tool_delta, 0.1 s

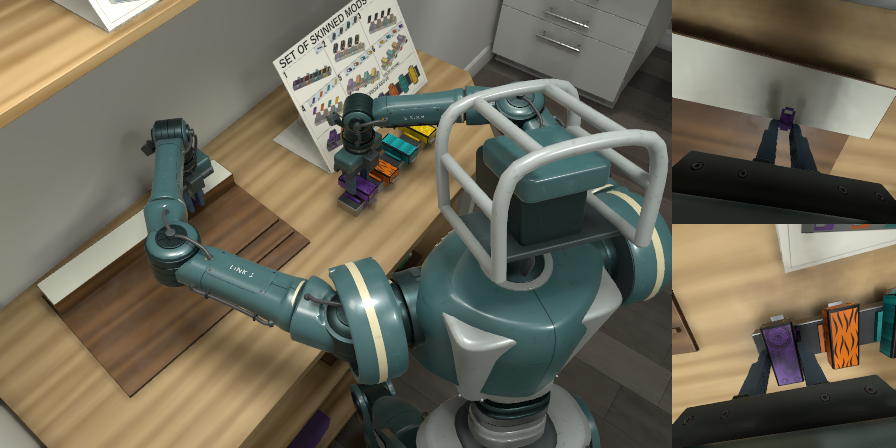R 18 1012 871, -1 100 0, 62 0 78, 37. L -344 1015 823, 0 100 -1, 69 1 73, 17. Base. Camera 1876, -2 80 60, 100 3 0

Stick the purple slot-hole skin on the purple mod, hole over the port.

R500497474506506494490 L500500500500500500497 B500500500
